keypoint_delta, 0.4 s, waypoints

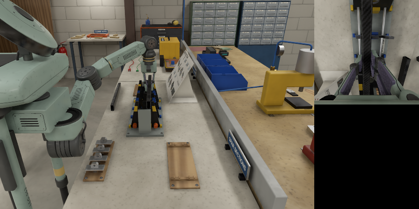R -48 466 1269, 0 100 -1, -100 0 -1, 19. Base. Camera 643, 0 41 91, 100 1 0

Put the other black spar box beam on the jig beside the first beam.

R500520500481500500520500500 B500500500
